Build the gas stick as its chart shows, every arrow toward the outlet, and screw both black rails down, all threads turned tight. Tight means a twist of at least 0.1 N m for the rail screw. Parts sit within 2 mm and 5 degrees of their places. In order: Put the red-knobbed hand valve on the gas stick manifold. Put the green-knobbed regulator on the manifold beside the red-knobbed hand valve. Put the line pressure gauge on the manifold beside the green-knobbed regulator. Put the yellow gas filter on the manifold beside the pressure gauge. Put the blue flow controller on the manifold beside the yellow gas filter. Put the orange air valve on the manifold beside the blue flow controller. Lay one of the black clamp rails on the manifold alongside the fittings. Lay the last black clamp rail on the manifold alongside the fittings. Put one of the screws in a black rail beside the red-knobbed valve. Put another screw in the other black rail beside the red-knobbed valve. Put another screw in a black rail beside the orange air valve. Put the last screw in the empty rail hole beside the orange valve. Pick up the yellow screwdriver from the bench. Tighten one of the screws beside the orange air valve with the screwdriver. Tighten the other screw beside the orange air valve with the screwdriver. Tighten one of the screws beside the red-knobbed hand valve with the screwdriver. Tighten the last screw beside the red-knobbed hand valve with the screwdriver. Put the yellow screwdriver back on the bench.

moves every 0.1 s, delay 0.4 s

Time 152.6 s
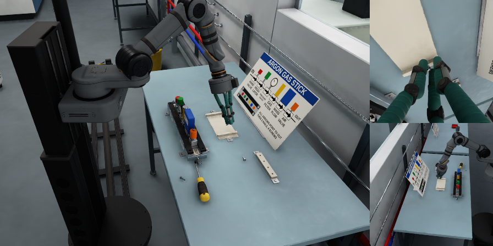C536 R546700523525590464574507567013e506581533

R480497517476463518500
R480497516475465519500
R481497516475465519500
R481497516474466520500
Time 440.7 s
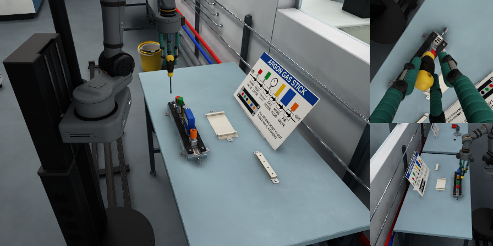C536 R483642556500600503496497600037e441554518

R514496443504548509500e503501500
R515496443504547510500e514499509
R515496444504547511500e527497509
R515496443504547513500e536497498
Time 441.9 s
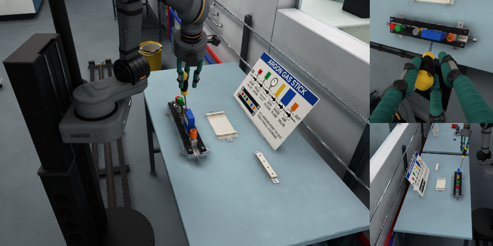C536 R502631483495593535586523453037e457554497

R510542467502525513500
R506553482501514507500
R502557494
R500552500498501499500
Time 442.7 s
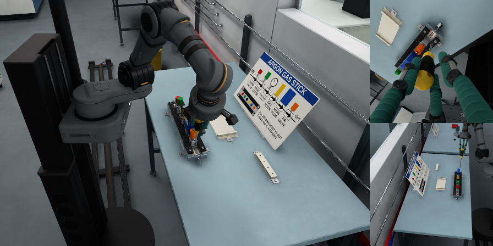C536 R510657453493586550511550414037e482568459

hold
hold
hold
hold
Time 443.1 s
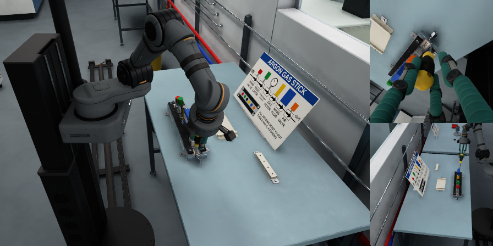C536 R510670453493587548512549414037e484573457

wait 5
R501508498
R501515495499500500500
R501515491497500500500
R502513488494500499500
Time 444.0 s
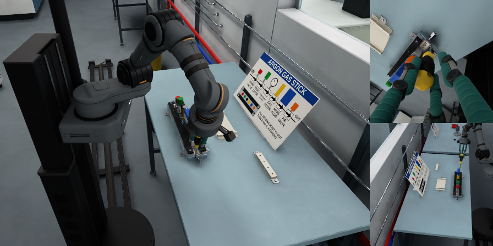C536 R510670453494587548512548413037e484573457

R503515480489500498500
R504522472484500498500
R505528471481500498500
R505530472480500498500
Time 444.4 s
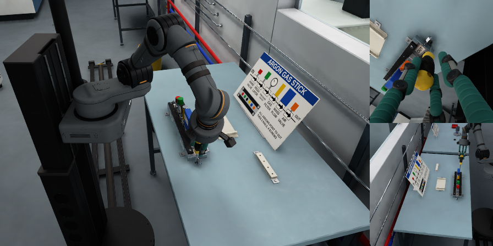C536 R511675451493588547512547413037e486575455

R504531474480500497500e497509516
R503533475480500497500e498511516
R503534479482500498500
R503534483485499499500
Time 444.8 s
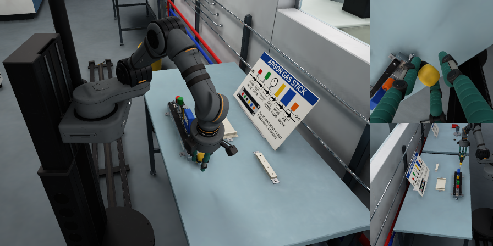C536 R512684439496595530513530405038e486577455

R502531487489499499500
R501525491492500499500
R501521492
R501517493
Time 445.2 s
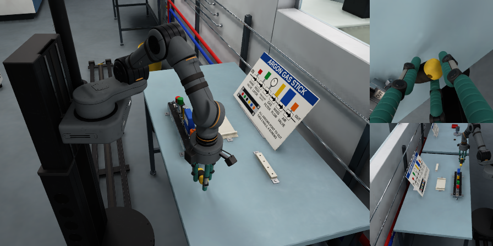C536 R513697430499600509513509401039e486582457

R501510495
hold
hold
R499501500498500500515
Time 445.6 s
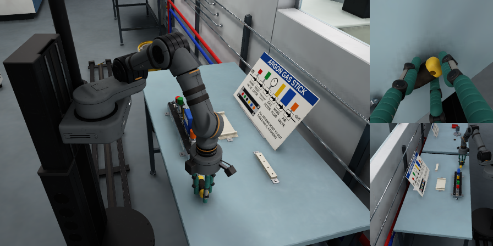C536 R514708426499600502513502401038e489589456

R500501500
R500501500
hold
hold
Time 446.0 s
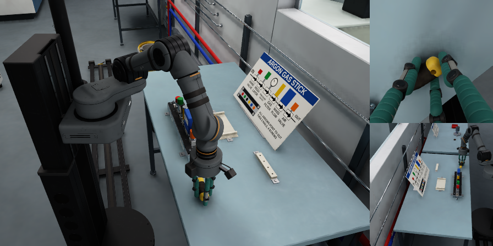C536 R514709425500600501513501401037e489590455

hold
hold
hold
R500490500
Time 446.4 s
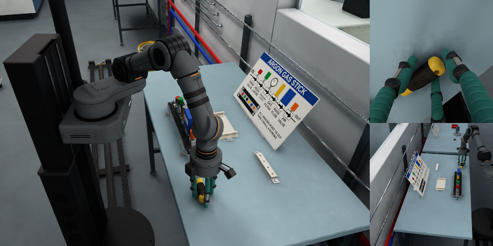C536 R514709425500600500513500401052e489590455

R500478500
R500465501
R499455501500500500538
R499449500
R499449500
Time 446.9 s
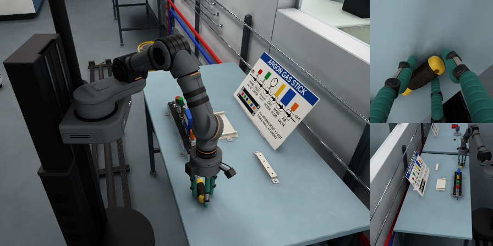C536 R514708425499600500513500401052e489589456

R500455500
R500463500
R500473500
R500482500
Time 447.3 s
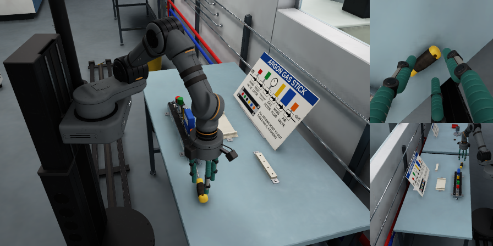C536 R514689425500600499513499401059e484578462

R500492500
R500498500
hold
hold
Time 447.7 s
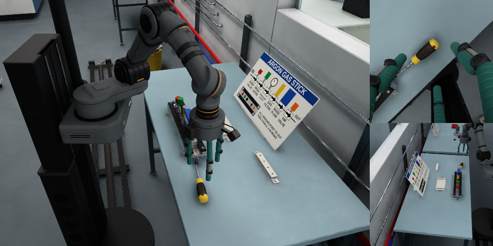C536 R514672425500600499513499401090e480570466

hold
hold
hold
hold
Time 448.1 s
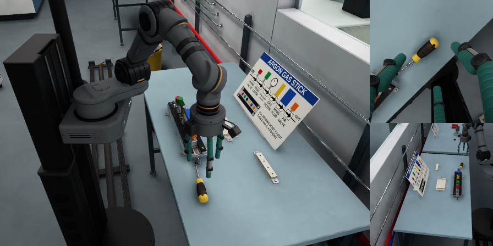C536 R514670425500600500513500401090e480569466

hold
hold
hold
hold
